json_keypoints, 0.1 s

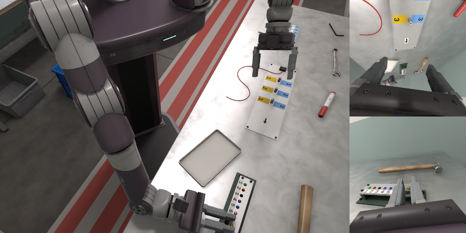R 619 10 55, 64 76 -9, 77 -64 3, 18. L 318 348 153, 56 -29 -78, 77 54 35, 94. Camera 674 -161 691, -52 25 -82, 44 90 -1
{"right": {"points": [542.3, -81.5, 66.2, 604.3, 22.4, 54.2, 633.5, -1.9, 55.4]}, "left": {"points": [251.2, 382.2, 245.8, 361.9, 378.1, 172.6, 274.5, 316.9, 132.5]}}

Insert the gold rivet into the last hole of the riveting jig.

{"right": {"points": [542.9, -82.4, 67.7, 603.8, 22.1, 55.7, 633.9, -2.6, 56.9]}, "left": {"points": [251.4, 382.3, 245.7, 362.1, 378.2, 172.4, 274.7, 317.0, 132.4]}}
